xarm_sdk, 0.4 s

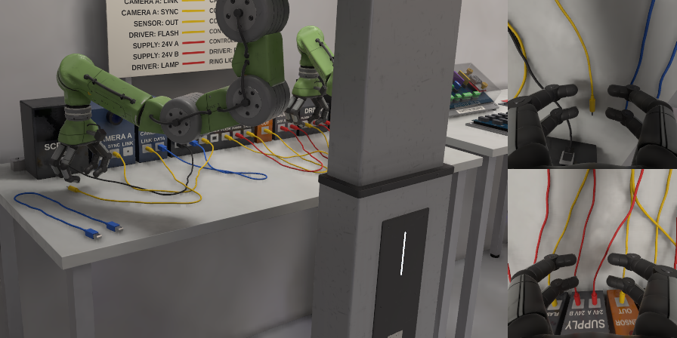R 503 -325 74, 0 0 -100, 6 100 0, 40, tips 19 -28 130, 18 28 131, -18 28 130, -18 -28 131. L 477 401 41, 0 0 -100, -22 98 0, 38, tips 19 27 131, 18 -27 131, -18 -28 131, -18 27 130. Base. Camera -959 972 551, 76 -57 -30, -60 -80 2
right.set_servo_cartesian([503.1, -325.5, 74.0, 179.7, 0.0, 176.7])
right.set_gripper_position(269)
right.move_thumb(18.7, -27.8, 130.5)
right.move_index(18.4, 28.1, 130.6)
right.move_middle(-18.4, 27.8, 130.4)
right.move_ring(-18.4, -28.2, 130.7)
left.set_servo_cartesian([477.3, 401.4, 41.1, 180.0, -0.2, -167.4])
left.set_gripper_position(259)
left.move_thumb(18.9, 27.2, 130.9)
left.move_index(18.4, -27.2, 130.6)
left.move_middle(-18.4, -27.6, 130.9)
left.move_ring(-18.4, 27.3, 130.4)
base.move(0.0, 0.0, 0.0)

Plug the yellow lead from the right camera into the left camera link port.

right.set_servo_cartesian([503.2, -325.3, 74.0, 179.7, 0.0, 176.7])
right.set_gripper_position(268)
right.move_index(18.4, 28.0, 130.7)
right.move_middle(-18.4, 27.8, 130.5)
right.move_ring(-18.4, -28.0, 130.7)
left.set_servo_cartesian([478.3, 401.2, 18.3, 179.9, 0.2, -166.5])
left.set_gripper_position(173)
left.move_thumb(18.9, 23.3, 130.1)
left.move_index(18.4, -18.6, 130.5)
left.move_middle(-18.4, -19.0, 130.4)
left.move_ring(-18.4, 18.7, 130.3)
base.move(-0.1, 0.0, 0.0)
